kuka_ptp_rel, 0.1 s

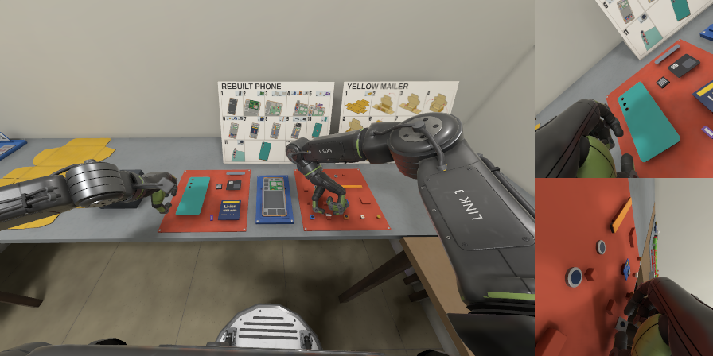R joints 98 10 -131 68 -60 114 -52, 402 -178 7, -70 4 -71, -9 -100 3, 12, tips 17 27 106, 17 66 108, 6 43 74, -10 40 66, -21 39 60. L joints 108 80 -114 136 54 -66 67, 402 290 62, 0 0 -100, -100 -4 0, 13, tips 17 -27 107, 17 -67 108, 6 -43 74, -10 -40 66, -21 -39 60. Torso joints 322. Base. Camera 102 4 488, 69 2 -73, 3 -100 0

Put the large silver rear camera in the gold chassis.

R: GRIP(11.2)
R: SET_thumb({thumb_x 0.0, thumb_y 2.6, thumb_z 0.0})
R: SET_index({index_x 0.1, index_y -2.5, index_z -0.4})
L: GRIP(13.8)
